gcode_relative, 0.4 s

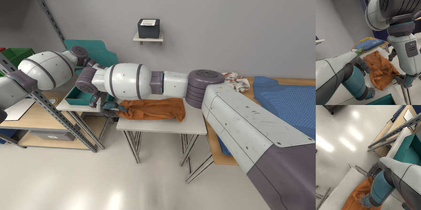R 641 224 53, 17 -64 -75, 13 77 -63, 70, tips 21 13 153, 30 103 155, 5 103 155. L 776 268 108, -18 -24 -95, 3 97 -25, 53, tips 21 -21 153, 30 -95 155, 6 -95 155. Base. Head 0 48. Camera 217 0 584, 67 0 -74, 0 -100 0

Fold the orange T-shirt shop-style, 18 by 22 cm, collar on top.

T1 G91 G1 X0.0 Y-9.4 Z-1.1 A0.0 B0.0 C0.0 S69.6
T2 G91 G1 X0.0 Y0.0 Z0.0 A0.0 B0.0 C0.0 S53.4
